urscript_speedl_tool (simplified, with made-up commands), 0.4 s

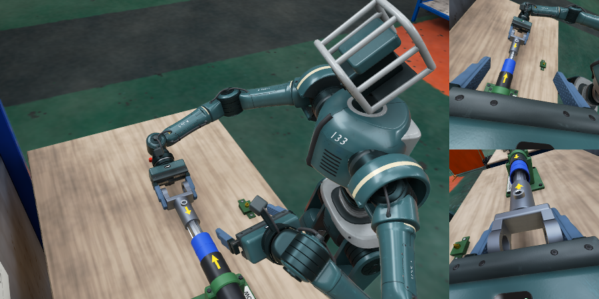R -116 918 825, 41 30 -86, -90 0 -43, 83. L 58 663 539, -38 52 76, 87 -7 49, 110. Base. Camera 1021, 1 66 75, 100 -2 0

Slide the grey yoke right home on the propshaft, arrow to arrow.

right: speedl(in_tool([0.023, 0.001, 0.081, 0.00, 0.00, 0.00]), a=5)
right: rq_move(85)
left: speedl(in_tool([0.000, 0.000, 0.000, 0.00, 0.00, 0.00]), a=5)
left: rq_move(0)
set_base([0.000, 0.000, 0.000])
